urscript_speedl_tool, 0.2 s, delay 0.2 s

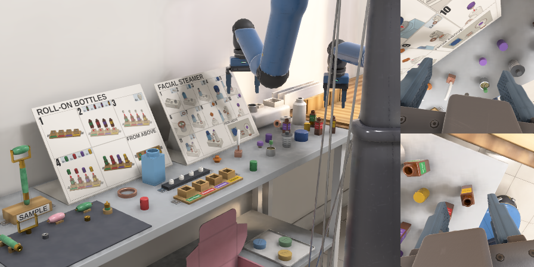R 523 564 2088, 3 99 11, 98 -1 -22, 56. L 151 475 1979, 0 100 0, 100 0 3, 94. Base. Camera 681, 0 31 95, 100 1 0

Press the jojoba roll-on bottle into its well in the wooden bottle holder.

speedl(in_tool([-0.002, 0.002, 0.015, -0.01, -0.01, 0.01]), a=5) # right
rq_move(103) # right
speedl(in_tool([0.000, 0.000, 0.000, 0.00, 0.00, 0.00]), a=5) # left
rq_move(0) # left
set_base([0.000, 0.000, 0.00])
